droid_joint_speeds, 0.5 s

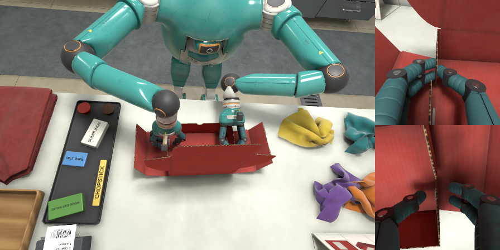R joints 110 59 -68 100 -91 91 -25, 542 -130 46, 7 1 -100, 1 -100 -1, 34, tips 0 -26 145, 12 25 147, -12 25 147. L joints 115 53 -96 130 -161 97 26, 564 99 55, 90 7 -44, 8 -100 1, 0, tips 0 5 145, 12 -8 146, -12 -8 146. Torso joints 349. Base. Camera 807 -104 742, -44 6 -90, -2 100 7

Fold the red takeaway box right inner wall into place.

[0.12, 0.27, 0.27, 0.11, 0.27, 0.09, -0.12, 0.60, 0.000, -0.016, 0.002, 0.000, 0.016, 0.001, 0.000, 0.015, 0.001, 0.00, 0.01, 0.03, -0.02, 0.06, -0.05, -0.02, 1.00, 0.000, 0.000, 0.000, 0.000, 0.002, -0.001, 0.000, 0.000, 0.000, 0.000, 0.000, 0.000, 0.000]
